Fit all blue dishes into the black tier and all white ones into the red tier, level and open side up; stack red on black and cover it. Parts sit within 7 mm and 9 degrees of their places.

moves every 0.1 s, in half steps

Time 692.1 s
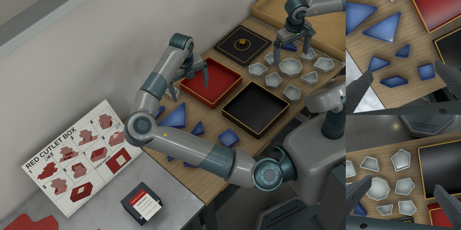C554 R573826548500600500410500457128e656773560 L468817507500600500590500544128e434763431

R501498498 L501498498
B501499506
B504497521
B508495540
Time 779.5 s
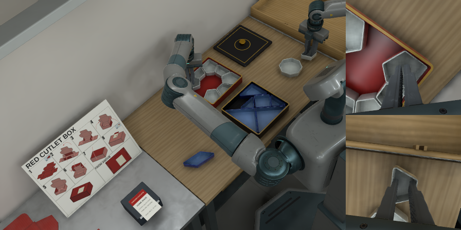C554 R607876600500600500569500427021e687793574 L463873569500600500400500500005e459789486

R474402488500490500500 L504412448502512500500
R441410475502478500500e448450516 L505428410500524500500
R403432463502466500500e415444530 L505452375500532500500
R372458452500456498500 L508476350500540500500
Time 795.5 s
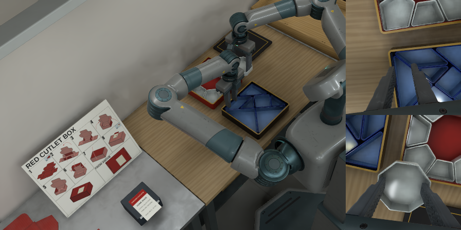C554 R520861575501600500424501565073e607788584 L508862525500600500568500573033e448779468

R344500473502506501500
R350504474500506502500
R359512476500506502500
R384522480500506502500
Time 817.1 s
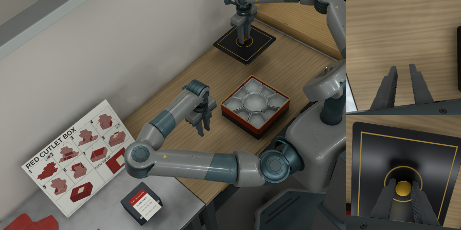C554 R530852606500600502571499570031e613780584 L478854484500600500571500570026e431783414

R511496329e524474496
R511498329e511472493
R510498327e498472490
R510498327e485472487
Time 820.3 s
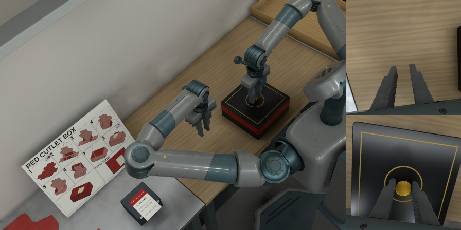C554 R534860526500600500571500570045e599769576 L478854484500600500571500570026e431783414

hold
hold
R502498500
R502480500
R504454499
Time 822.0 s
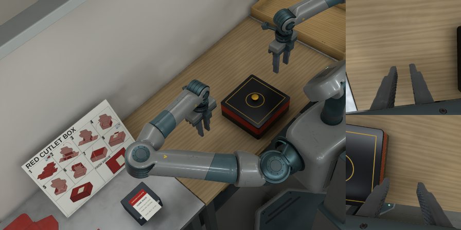C554 R565845556500600500571500570056e645771582 L478854484500600500571500570026e431783414

hold
hold
hold
hold
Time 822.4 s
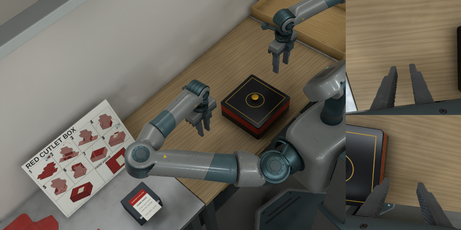C554 R565845556500600500571500570056e645770582 L478854484500600500571500570026e431783414

hold
hold
hold
hold
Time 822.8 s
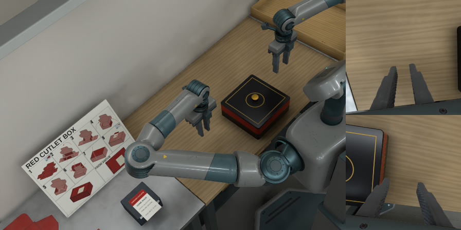C554 R564845556500600500571500570056e645770582 L478854484500600500571500570026e431783414

done
